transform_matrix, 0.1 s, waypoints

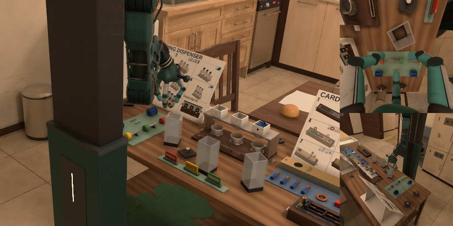R 420 156 171, 0 -1 -100, -86 51 0, 61, tips 0 -38 152, 34 20 153, -33 19 152. Base. Camera -810 -867 883, 70 57 -43, 65 -76 6
matrix: -0.508 -0.862 -0.001 0.420 -0.862 0.508 -0.006 0.156 0.006 -0.003 -1.000 0.171; gripper: 0.061; thumb: 0.000 -0.038 0.152; index: 0.034 0.020 0.153; middle: -0.033 0.019 0.152
base: 0.000 0.000 0.000

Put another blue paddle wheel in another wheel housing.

matrix: -0.498 -0.867 -0.015 0.391 -0.867 0.498 0.000 0.210 0.008 0.013 -1.000 0.159; middle: -0.033 0.019 0.153
base: 0.001 0.000 0.001
